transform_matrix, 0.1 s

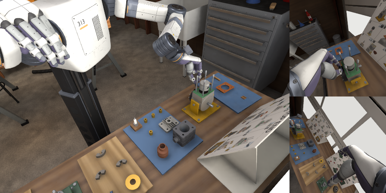R 292 -344 495, 0 0 -100, 100 0 0, 96, tips 15 -12 123, 21 106 124, 4 106 125, -13 107 122, -28 104 102. L 549 94 154, 30 -17 -94, -50 -87 -1, 1, tips 15 -35 124, 16 -57 126, 6 -44 64, -10 -41 57, -22 -42 52. Base. Camera 659 -577 668, -37 65 -67, 91 41 -10
right matrix: 0.001 1.000 0.002 0.292 1.000 -0.001 -0.001 -0.344 -0.001 0.002 -1.000 0.495; gripper: 0.096; thumb: 0.015 -0.012 0.123; index: 0.021 0.106 0.124; middle: 0.004 0.106 0.125; ring: -0.013 0.107 0.122; little: -0.028 0.104 0.102
left matrix: 0.814 -0.499 0.298 0.549 -0.470 -0.867 -0.166 0.094 0.341 -0.005 -0.940 0.154; gripper: 0.001; thumb: 0.015 -0.035 0.124; index: 0.016 -0.057 0.126; middle: 0.006 -0.044 0.064; ring: -0.010 -0.041 0.057; little: -0.022 -0.042 0.052
base: 0.000 0.000 0.000

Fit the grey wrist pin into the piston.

left matrix: 0.814 -0.499 0.298 0.548 -0.470 -0.867 -0.166 0.094 0.341 -0.005 -0.940 0.161; gripper: 0.000; thumb: 0.016 -0.044 0.122; index: 0.018 -0.047 0.122; middle: 0.006 -0.045 0.063; ring: -0.010 -0.042 0.056; little: -0.022 -0.042 0.051
